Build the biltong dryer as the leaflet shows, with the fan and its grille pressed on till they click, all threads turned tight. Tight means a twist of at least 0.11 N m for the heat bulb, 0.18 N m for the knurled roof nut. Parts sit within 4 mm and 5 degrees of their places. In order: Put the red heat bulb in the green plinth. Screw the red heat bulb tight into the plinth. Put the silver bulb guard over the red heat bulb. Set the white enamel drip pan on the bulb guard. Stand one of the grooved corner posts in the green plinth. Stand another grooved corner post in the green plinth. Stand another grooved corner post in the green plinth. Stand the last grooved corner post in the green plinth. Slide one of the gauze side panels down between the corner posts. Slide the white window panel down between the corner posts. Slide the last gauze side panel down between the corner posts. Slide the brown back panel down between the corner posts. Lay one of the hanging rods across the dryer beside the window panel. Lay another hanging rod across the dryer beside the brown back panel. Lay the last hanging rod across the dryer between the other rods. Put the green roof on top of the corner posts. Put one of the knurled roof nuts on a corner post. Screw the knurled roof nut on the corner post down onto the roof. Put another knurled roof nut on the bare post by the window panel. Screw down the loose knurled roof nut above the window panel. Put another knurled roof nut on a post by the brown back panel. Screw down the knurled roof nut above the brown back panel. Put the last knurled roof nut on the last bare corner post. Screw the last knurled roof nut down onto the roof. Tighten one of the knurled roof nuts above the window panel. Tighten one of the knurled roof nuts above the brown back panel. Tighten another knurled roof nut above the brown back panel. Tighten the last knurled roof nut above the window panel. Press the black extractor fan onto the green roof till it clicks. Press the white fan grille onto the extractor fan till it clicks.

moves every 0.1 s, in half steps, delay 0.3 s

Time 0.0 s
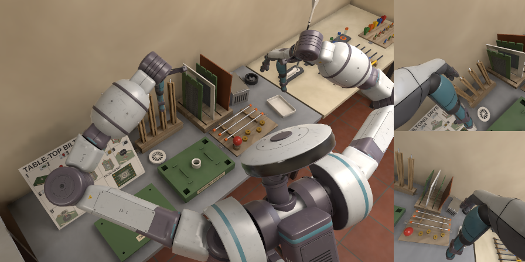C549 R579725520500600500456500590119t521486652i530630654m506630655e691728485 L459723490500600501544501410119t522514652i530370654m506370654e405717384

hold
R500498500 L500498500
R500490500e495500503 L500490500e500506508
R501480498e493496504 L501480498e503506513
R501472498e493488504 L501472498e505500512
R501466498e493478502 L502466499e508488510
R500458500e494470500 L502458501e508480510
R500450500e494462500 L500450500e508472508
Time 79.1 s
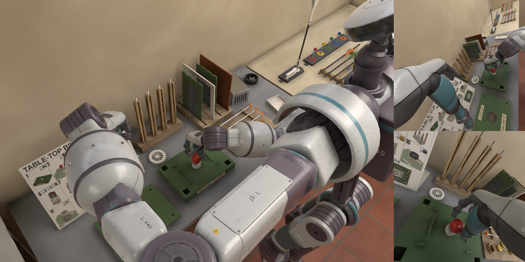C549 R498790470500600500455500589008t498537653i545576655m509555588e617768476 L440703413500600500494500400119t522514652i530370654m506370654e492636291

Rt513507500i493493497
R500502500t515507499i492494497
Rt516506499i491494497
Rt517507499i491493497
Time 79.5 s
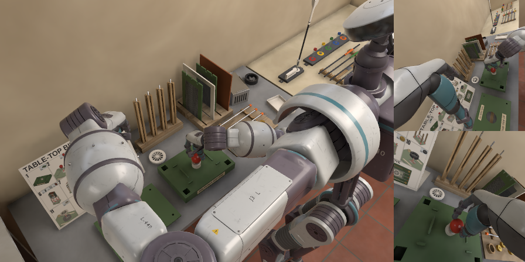C549 R498789469500600500455500589006t501538653i541574655m509555588e617768476 L440703413500600500494500400119t522514652i530370654m506370654e492636291

Rt518507499i492493497
Rt517508499i493492497
Rt516509498i495492497
Rt509506499i497494498
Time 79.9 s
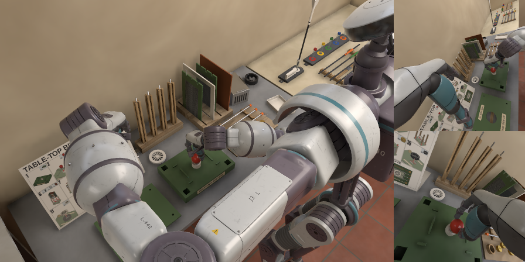C549 R497789469500600500454500589011t505536652i533579655m509555588e617768476 L440703413500600500494500400119t522514652i530370654m506370654e492636291

Rt506498500i499502499
Rt504491501i500508500
Ri500509501
Rt504494501i498507501
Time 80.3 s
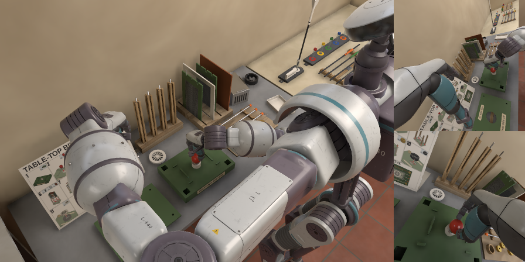C549 R498789469500600500454500589013t512534652i528579654m509555588e617768476 L440703413500600500494500400119t522514652i530370654m506370654e492636292

Rt505497500i497503500
Rt505499500i496501500
Rt499500500i501500500
Rt500501500i499501500m500500502
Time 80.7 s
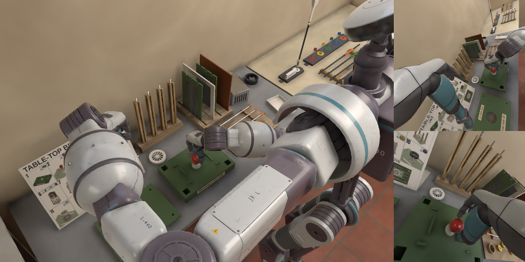C549 R498790470500600500455500589026t517526653i527588655m509555588e617768475 L440703413500600500494500400119t522514652i530370654m506370654e492636292

Rt502501500i498501500m500499505
hold
Rt502497500i497503500
Rt501494500i499507500
Rt500492500i499508500
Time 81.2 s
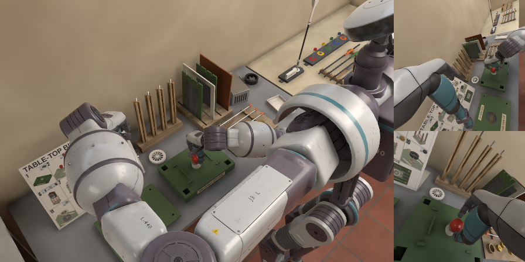C549 R498790469500600500455500589026t519526653i524590654m509554590e617768475 L440703413500600500494500400119t522514652i530370654m506370654e492636291

hold
hold
hold
R500496500
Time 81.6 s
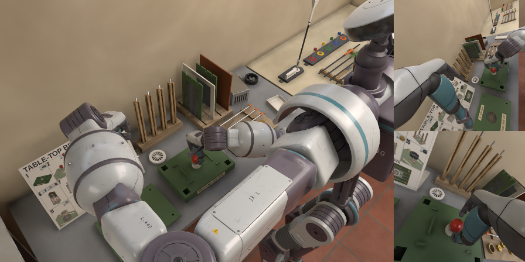C549 R498790469500600500455500589034t521521653i522596654m509554593e617768475 L440703413500600500494500400119t522514652i530370654m506370654e492636291

R500486500
R500470500
R500454500
R500446500e480492507
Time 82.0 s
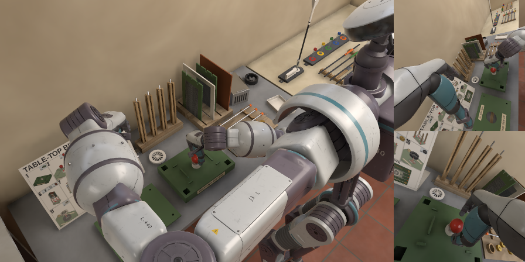C549 R498789469500600500455500589038t521518653i521598654m509554593e617768475 L440703413500600500494500400119t522514652i530370654m506370654e492636291

R500454500e481492510
R499470502
R500486500
hold
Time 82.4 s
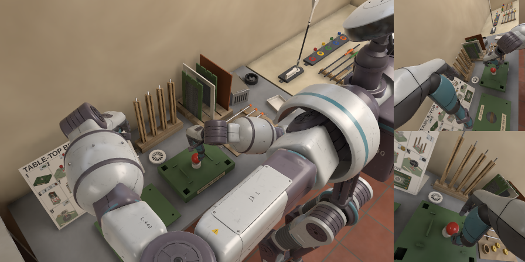C549 R498780469500600500455500589038t521518653i521598654m509554593e614767476 L440703413500600500494500400119t522514652i530370654m506370654e492636291

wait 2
Ri500501500
Rt500494501i501507501m499501509
Rt500484502i504517502m498512535
Rt500475500i506526500m497545556
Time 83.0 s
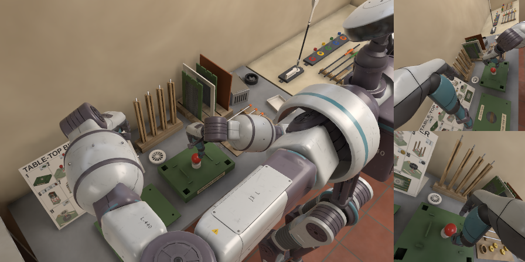C549 R498777469500600500455500589038t521518653i521598654m509554593e612766477 L440703413500600500494500400119t522514652i530370654m506370654e492636291

Rt501476498i507519499m498572549
Rt501484497i505513497m499554526
Rt500493498m500531503
Rm500513499
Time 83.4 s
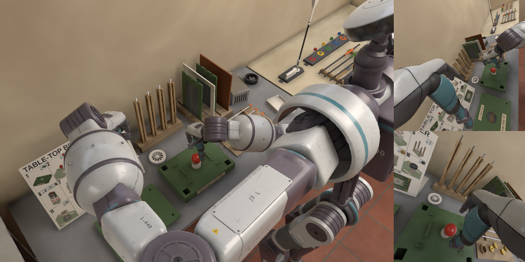C549 R498777469500600500455500589069t521502655i525617656m507566630e612766477 L440703413500600500494500400119t522514652i530370654m506370654e492636291

hold
R500494500
R501480502500496500500m500502500
R507462506500490500500
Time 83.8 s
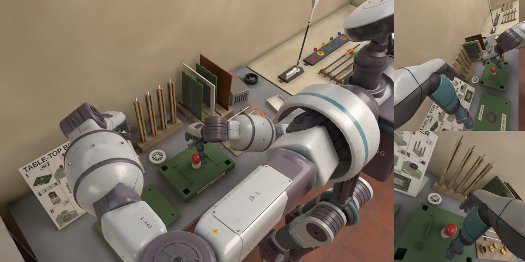C549 R498777469500600500455500589118t522487652i529625655m506625654e612766477 L440703413500600500494500400119t522514652i530370654m506370654e492636291

R521446516500484500500
R543444532500480500500e528494551
R569454551498478499500e561498568
R591464565498476499500e590498575
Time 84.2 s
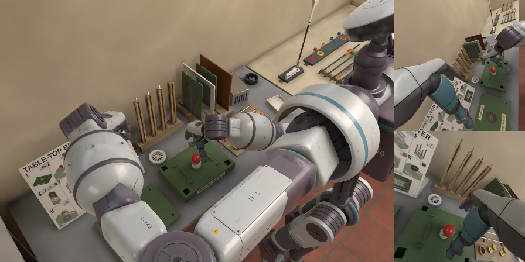C549 R498773470500600500452500588119t521487652i529625655m506630655e612766478 L440703413500600500494500400119t522514652i530370654m506370654e492636291

R606470575498474499500e610496578
R612470579498472499500e622490579
R614472579498472499500e628482579
R608468584500472500500e630468579
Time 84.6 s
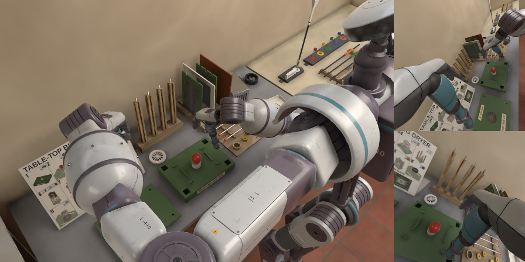C549 R510764479500600500439500580119t521487652i530625655m506630655e623765490 L440703413500600500494500400119t522514652i530370654m506370654e492636291

R605468589501470498500e635456578
R597468598499470498500e635442578
R586468605498470499500
R574466614498468499500
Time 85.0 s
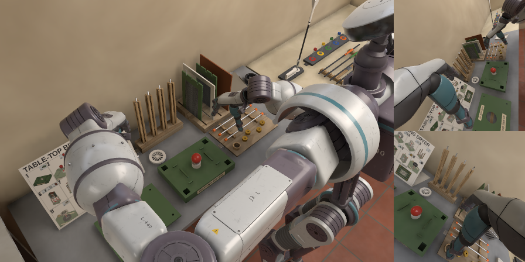C549 R533757495499600500425499566119t521487652i530625655m506630655e649761506 L440703413500600500494500400119t522514652i530370654m506370654e492636291

R559466623498468499500
R542466631498468499500
R525466635498470499500
R512466637498470499500
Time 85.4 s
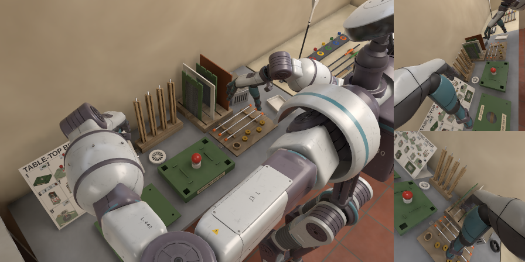C549 R551751515500600500412500548119t521487652i530625655m506630655e675748522 L440703413500600500494500400119t522514652i530370654m506370654e492636291

R497468638500470500500
R486472639500472500500
R481474638499472502500
R479484637499470502500
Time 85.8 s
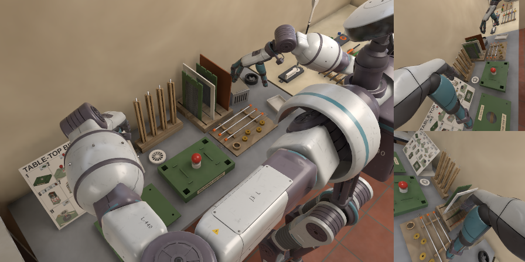C549 R557743542501600500404501527119t521487652i530625655m506630655e688731534 L440703413500600500494500400119t522514652i530370654m506370654e492636291

R478504633500466500500
R479532621500464500500
R482564601500462500500
R487594575502462501500
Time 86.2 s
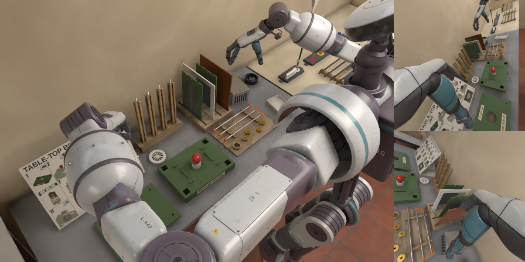C549 R554738570500600499400500506119t521487652i530625655m506630655e682723544 L440703413500600500494500400119t522514652i530370654m506370654e492636291

R491618549502464501500
R497626528502468501500
R499620510502472501500
R499598502502480501500
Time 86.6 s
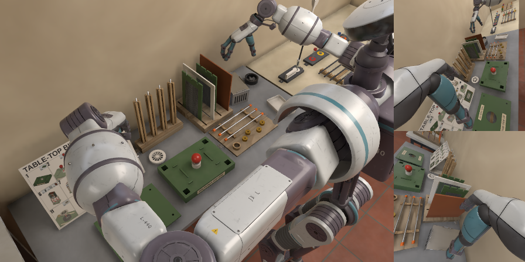C549 R550750591500600499402500479119t521487652i530625655m506630655e669721548 L440703413500600500494500400119t522514652i530370654m506370654e492636292

R501570498502486501500
R501544498502492499500
R502518501
hold
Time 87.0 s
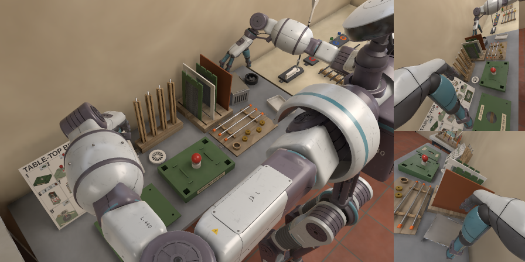C549 R549773595500600499408500460119t521487652i530625655m506630655e662727545 L440703413500600500494500400119t522514652i530370654m506370654e492636291

R500500500500500500500
hold
hold
hold
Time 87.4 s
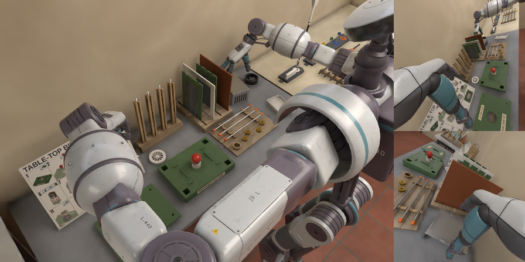C549 R550779595501600500410501457119t521487652i530625655m506630655e661728544 L440703413500600500494500400119t522514652i530370654m506370654e492636291

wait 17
R498516501
R493534504
R491556504499500502500
R491564504501500502500
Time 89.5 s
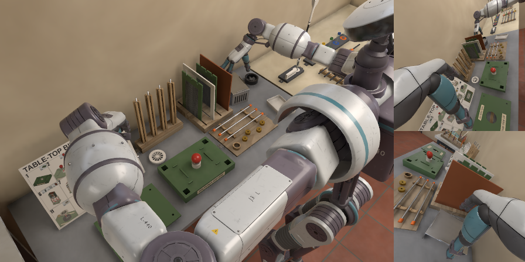C549 R550779595501600500410500457119t521487652i530625655m506630655e661728544 L440703413500600500494500400119t522514652i530370654m506370654e492636291

R496558501
R498542499
R500520500
R502508501
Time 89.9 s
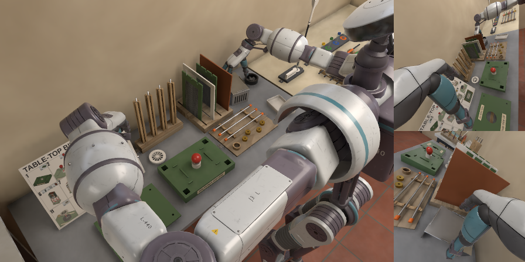C549 R548789596500600500410500457119t521487652i530625655m506630655e657731542 L440703413500600500494500400119t522514652i530370654m506370654e492636291

hold
hold
hold
hold
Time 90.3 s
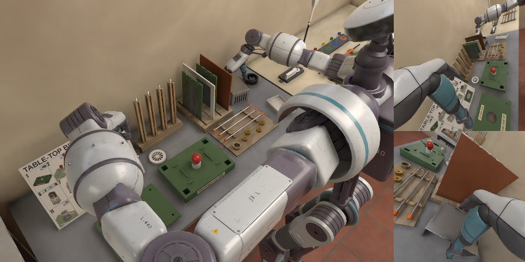C549 R548794596500600500410500457119t521487652i530625655m506630655e656732541 L440703413500600500494500400119t522514652i530370654m506370654e492636291

R500500500
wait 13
Rt500507502i500501500m500498500
Rt500509502i500498500m500495500
Rt500508501
Ri500497500m500495500
Rt500503500i500497500m500495500
Rt500504500m500495500
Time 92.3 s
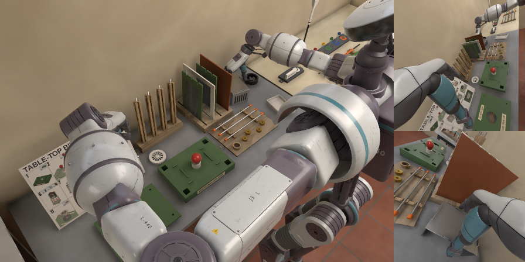C549 R548794596500600500410500457115t522492653i530625655m506628655e656732541 L440703413500600500494500400119t522514652i530370654m506370654e492636291

Ri500497500m500495500
Rt500498500m500495500
Ri500498500m500495500
Ri500498500m500495500
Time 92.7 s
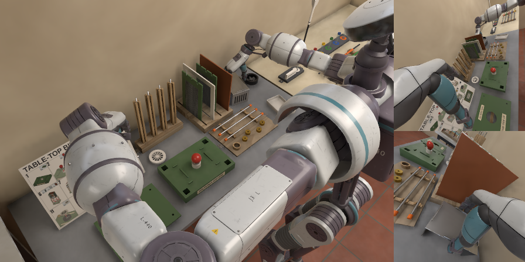C549 R548794596500600500410500457104t522497654i529620655m506622655e656732541 L440703413500600500494500400119t522514652i530370654m506370654e492636291

Ri500498500m500495500
Rt500499500i500498500m500495500
Ri500498499m500495500
Rm500501500
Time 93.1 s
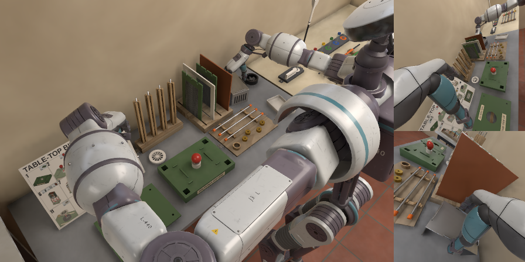C549 R548794596500600500410500457101t521495653i529617655m506616655e656732541 L440703413500600500494500400119t522514652i530370654m506370654e492636291

Ri500497500
Ri500495500
Ri500495500
Rt500502500i501500500m500499500
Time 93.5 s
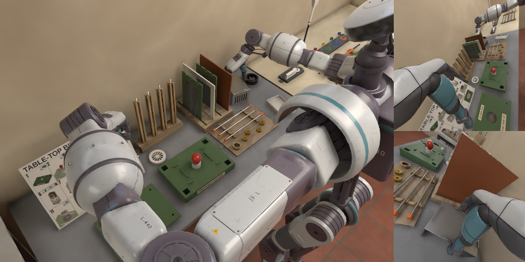C549 R548794596500600500410500457100t521493653i529614654m506613655e656732541 L440703413500600500494500400119t522514652i530370654m506370654e492636291

Rt500509502i500497501m500497500
Rt500517503i500492501m500495500
Rt501518502i500488500m500494499
hold
hold
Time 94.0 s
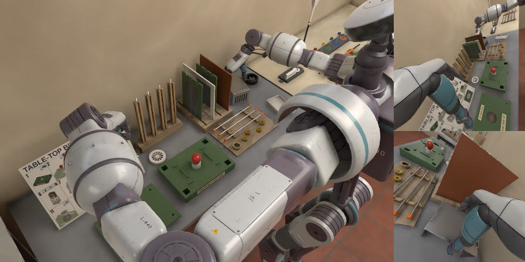C549 R548794596500600500410500457098t521495653i530613655m506613655e656732541 L440703413500600500494500400119t522514652i530370654m506370654e492636291

Rm500495500
R500494500500502500500i499489501
R500480500
R500458500500504500500
R500426500500508500500
